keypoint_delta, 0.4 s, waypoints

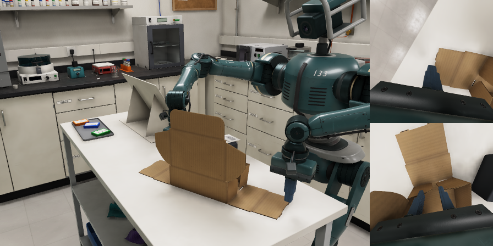R -31 474 1033, 2 100 3, 60 -3 80, 36. L 283 501 800, -3 100 3, -81 -4 59, 0. Base. Camera 555, -1 32 95, 100 3 0

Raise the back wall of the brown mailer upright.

R509510510487494486479505476 L498501499501500501501500501 B500500500
